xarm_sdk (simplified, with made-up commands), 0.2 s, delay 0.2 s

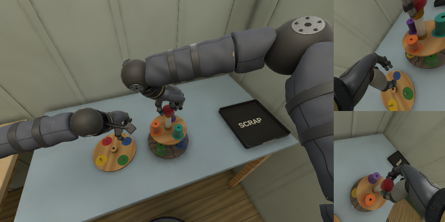R 496 -6 231, 0 0 -100, 57 -82 0, 38, tips 16 19 124, 24 72 125, 6 72 125, -10 40 64, -21 39 57. L 455 165 141, 0 0 -100, -98 17 0, 38, tips 15 -20 124, 24 -73 125, 6 -73 125, -10 -40 66, -22 -39 60. Base. Head 0 48. Camera 129 1 630, 67 0 -74, 0 -100 0
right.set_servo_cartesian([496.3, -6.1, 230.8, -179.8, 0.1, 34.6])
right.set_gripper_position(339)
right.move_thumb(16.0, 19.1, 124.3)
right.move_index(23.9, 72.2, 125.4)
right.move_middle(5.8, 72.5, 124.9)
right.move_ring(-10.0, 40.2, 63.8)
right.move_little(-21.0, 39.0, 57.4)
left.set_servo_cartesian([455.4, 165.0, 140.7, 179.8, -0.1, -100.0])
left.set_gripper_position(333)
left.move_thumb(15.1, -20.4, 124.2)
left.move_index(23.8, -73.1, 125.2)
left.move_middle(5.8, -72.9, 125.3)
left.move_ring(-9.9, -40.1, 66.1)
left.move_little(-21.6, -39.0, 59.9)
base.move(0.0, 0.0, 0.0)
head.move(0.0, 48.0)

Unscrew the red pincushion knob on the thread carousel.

right.set_servo_cartesian([495.6, -7.1, 231.3, -179.6, -0.2, 85.0])
right.set_gripper_position(200)
right.move_thumb(16.0, 40.1, 119.3)
right.move_index(22.9, 59.2, 122.4)
right.move_middle(5.8, 61.5, 121.9)
right.move_ring(-9.9, 40.2, 59.1)
right.move_little(-20.0, 38.9, 54.4)
left.set_servo_cartesian([455.3, 164.7, 140.9, 179.8, -0.1, -100.0])
left.set_gripper_position(332)
left.move_thumb(15.2, -20.2, 124.3)
left.move_index(23.8, -72.9, 125.3)
left.move_middle(5.8, -73.1, 125.3)
left.move_ring(-10.0, -40.2, 66.0)
left.move_little(-20.6, -38.6, 59.7)
